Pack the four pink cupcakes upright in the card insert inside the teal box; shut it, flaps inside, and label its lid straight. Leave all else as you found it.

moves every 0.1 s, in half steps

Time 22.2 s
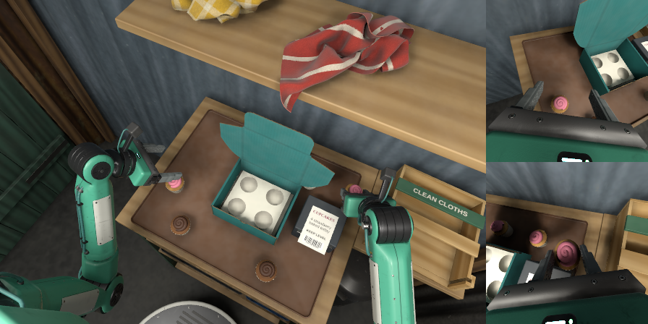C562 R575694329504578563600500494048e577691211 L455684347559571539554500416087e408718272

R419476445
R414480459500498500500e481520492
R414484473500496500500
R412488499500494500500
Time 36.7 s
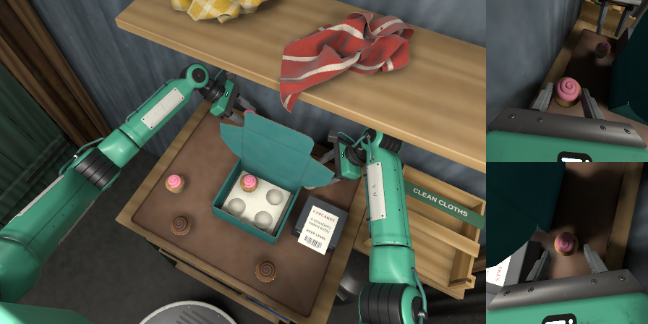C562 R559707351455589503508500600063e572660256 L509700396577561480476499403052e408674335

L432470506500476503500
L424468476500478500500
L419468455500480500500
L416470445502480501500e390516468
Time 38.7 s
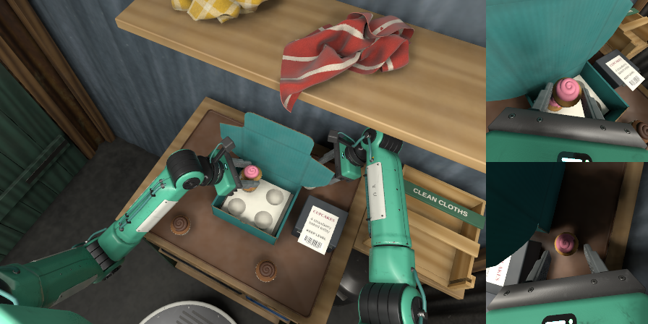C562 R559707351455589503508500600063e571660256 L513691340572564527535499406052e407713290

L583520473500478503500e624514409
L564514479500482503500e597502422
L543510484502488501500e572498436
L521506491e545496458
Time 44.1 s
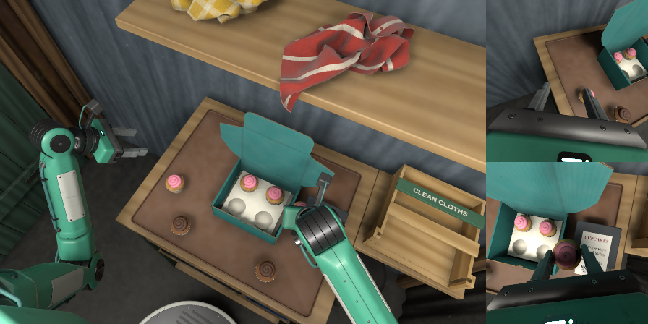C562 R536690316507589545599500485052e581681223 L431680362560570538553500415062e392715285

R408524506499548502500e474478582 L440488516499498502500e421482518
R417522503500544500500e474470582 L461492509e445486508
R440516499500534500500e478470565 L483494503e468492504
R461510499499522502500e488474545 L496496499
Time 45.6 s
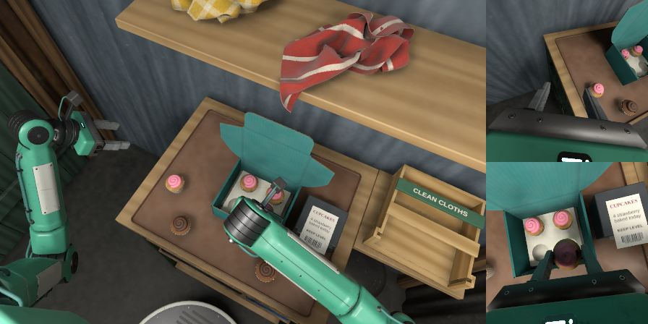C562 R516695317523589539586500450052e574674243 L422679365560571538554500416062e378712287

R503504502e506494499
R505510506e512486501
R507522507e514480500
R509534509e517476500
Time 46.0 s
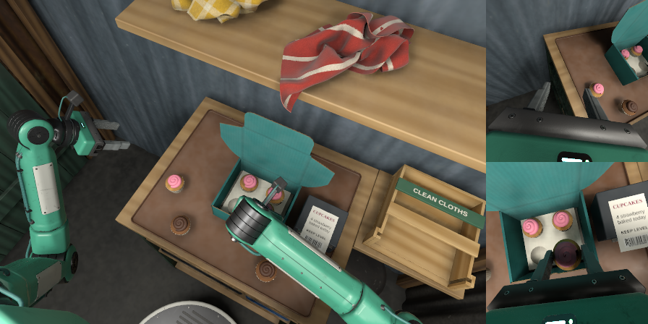C562 R517700319523589539586499450052e576671243 L422679365560571538554500416062e378712287

R507546507e516482499
R505556503e506502492
R503552502e499516487
R501548498e496518488
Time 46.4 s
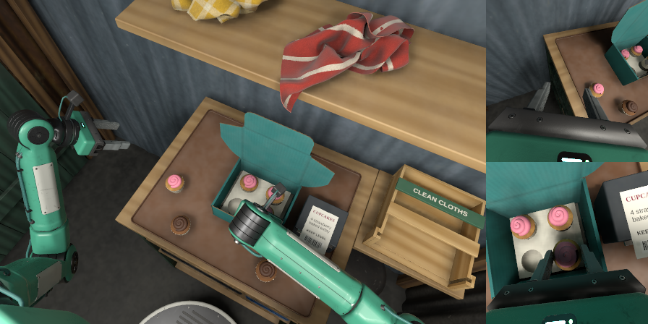C562 R518711321523589539586499450052e578670242 L422679365560571538554500416062e378712287

R501538496 L501498496
R501524498
R500516497
R500510497
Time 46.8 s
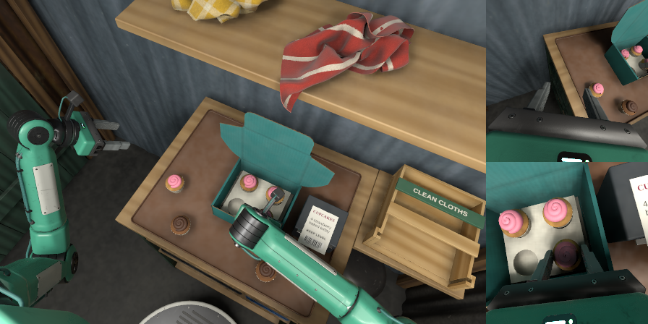C562 R518717320523589539586499450052e577673240 L422679365560571538554500416062e378712287

hold
hold
R500498497502500501510
hold
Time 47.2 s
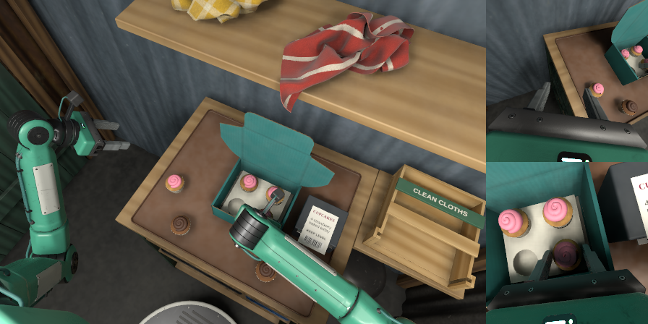C562 R518717320523589540587500450062e577673240 L422679365560571538554500416062e378712287

R501500498500500500500
R501498498
R500496497
R500486497
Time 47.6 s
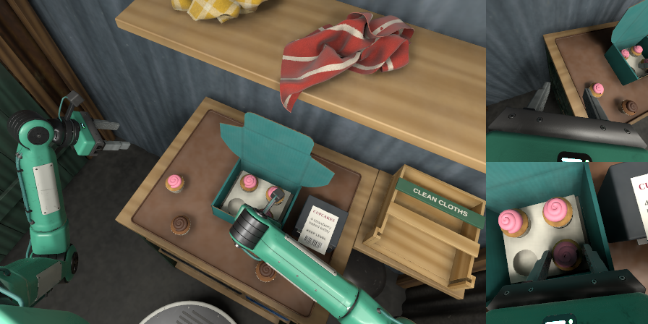C562 R518717320523589539587500450062e577673240 L422679365560571538554500416062e378712287

R500474497
R500454497
R500436497
R492426501500496500500
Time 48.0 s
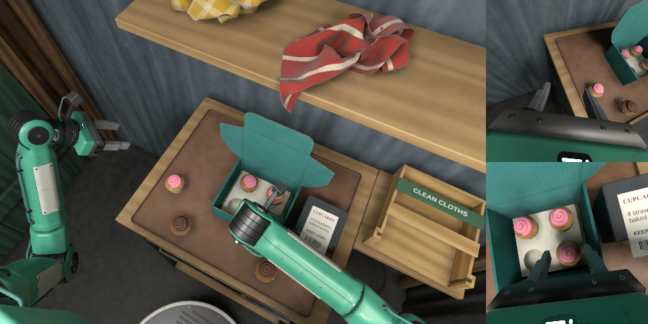C562 R518706320523589539587500450062e578670242 L422679365560571538554500416062e378712287

R478432504500490500500
R456448513500482500500
R433466521500472500500
R416484529500466500500
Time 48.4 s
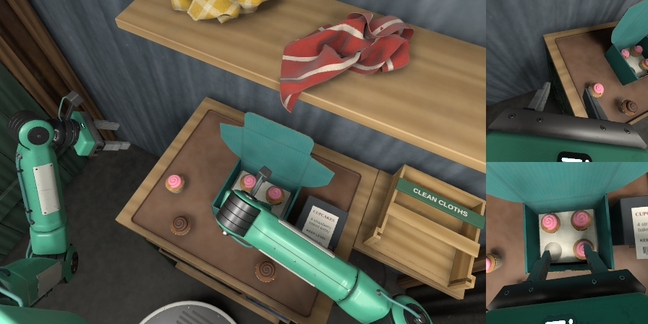C562 R506696325516589543594500466062e575665250 L422679365560571538554500416062e378712287

R404496532500462500500
R401502533500464500500
R401506533502466501500
R402510531502466501500
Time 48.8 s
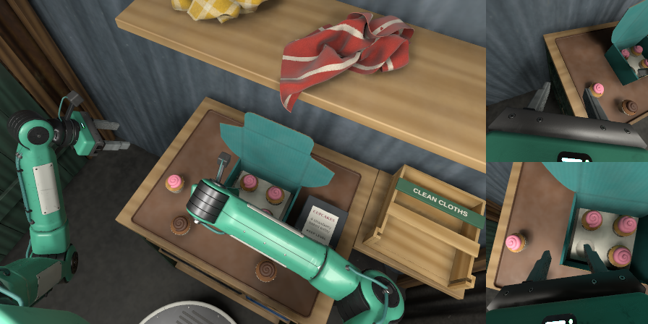C562 R484697332504589545600500492062e563664261 L422679365560571538554500416062e378712287

R403514529500466500500
R403520529500466500500
R405526526502468501500
R415528523502470501500
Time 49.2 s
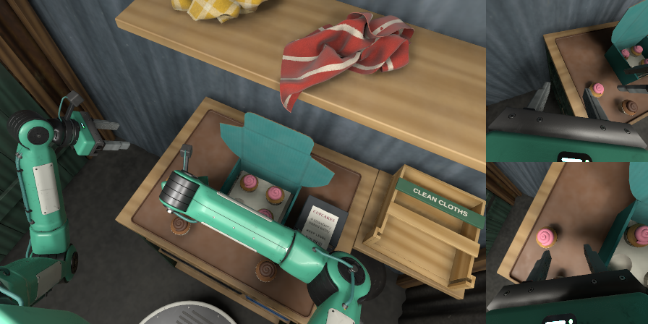C562 R463703339492589544598500517062e549664269 L422679365560571538554500416062e378712287

R427526519502474501500
R448518515502480501500
R468512507502488501500
R486504500502494501500
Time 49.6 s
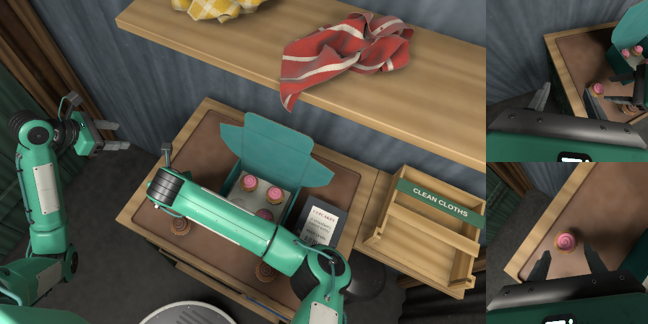C562 R452707342486589544595500530062e541665273 L422679365560571538554500416062e378712287

hold
R501498498500500500500
hold
R501498498500500500512
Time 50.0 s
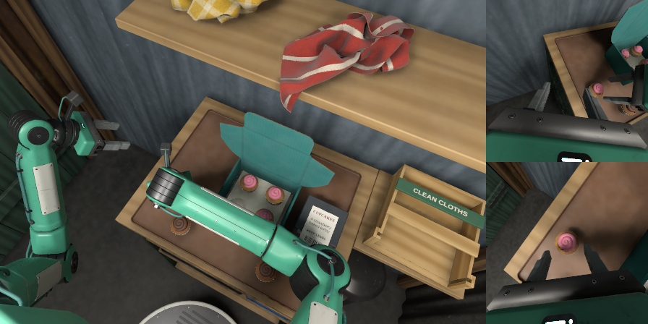C562 R452707342486589543595500531062e540665273 L422679365560571538554500416062e378712287

R500504500
R499512504
R496522509
R494532515
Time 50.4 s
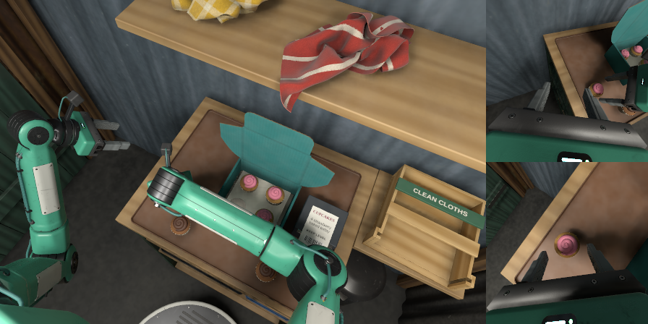C562 R451711345486589543595500531074e539666273 L422679365560571538554500416062e378712287

R494536518
R496536517
R496526512
R498516506
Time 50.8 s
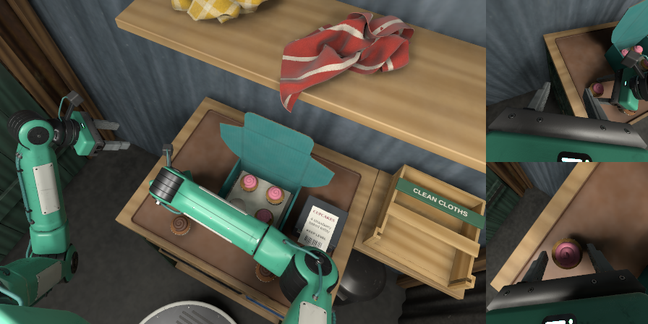C562 R450718348486589543595500531074e536668273 L422679365560571538554500416062e378712287

R499506502
hold
hold
hold
R502496497500500500477
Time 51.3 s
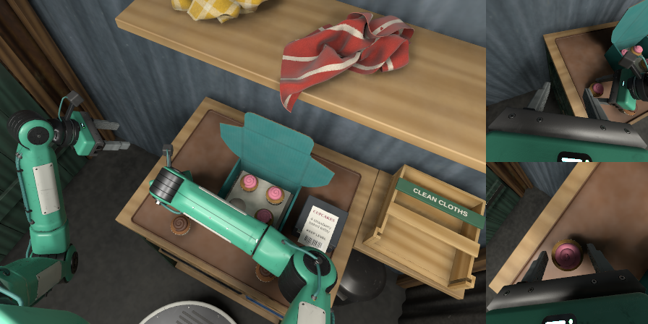C562 R450719349486589543595500531074e535669273 L422679365560571538554500416062e378712287

hold
R501498498
hold
hold
hold
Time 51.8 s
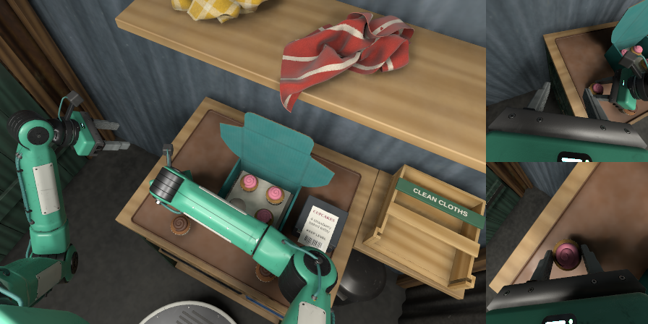C562 R450718349486589543595500531052e535669273 L422679365560571538554500416062e378712287

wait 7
R501494498
R500486497
R506472495500504500500
R514458490500508500500
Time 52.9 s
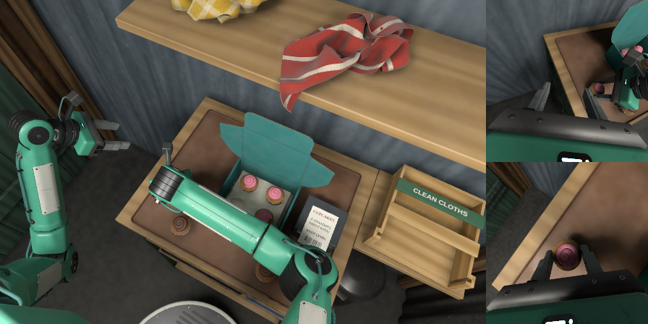C562 R450716348487589543596500529052e536668273 L422679365560571538554500416062e378712287

R529448486500516500500
R547442479500524500500
R561440472500532500500
R572444468500538500500
